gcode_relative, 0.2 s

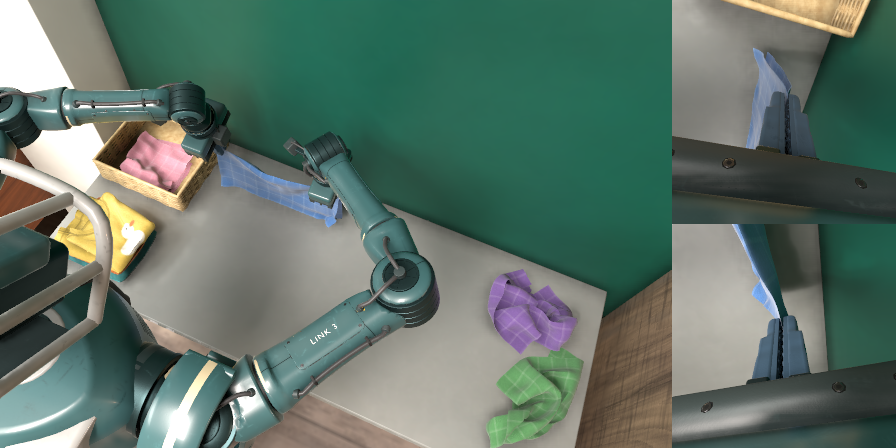R 562 -198 945, 27 0 -96, 96 2 27, 2. L 560 68 947, 28 0 -96, 96 1 28, 2. Base. Camera -14 -397 1911, 46 15 -88, 39 -92 5

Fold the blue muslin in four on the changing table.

T1 G91 G1 X-3.6 Y-0.5 Z-4.0 A0.0 B-0.2 C0.0 S2.8
T2 G91 G1 X-3.0 Y0.0 Z-4.0 A0.0 B-0.2 C0.0 S2.4
